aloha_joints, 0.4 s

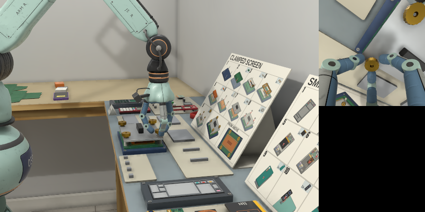R joints 9 27 106 2 40 -105, 463 -73 61, 0 0 -100, -9 100 0, 31, tips 0 -23 146, 20 12 146, -21 12 147. Torso joints 274. Base. Camera 250 -1191 410, 18 95 -24, 98 -19 -1
[0.153, 0.470, 1.844, 0.035, 0.690, -1.834, 0.22, 0.000, -0.023, 0.146, 0.020, 0.012, 0.146, -0.021, 0.012, 0.147, 0.274, 0.000, 0.000, 0.000]

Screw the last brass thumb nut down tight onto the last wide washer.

[0.152, 0.470, 1.844, 0.034, 0.691, -2.763, 0.15, 0.000, -0.018, 0.146, 0.017, 0.010, 0.146, -0.016, 0.010, 0.147, 0.274, 0.000, 0.000, 0.000]
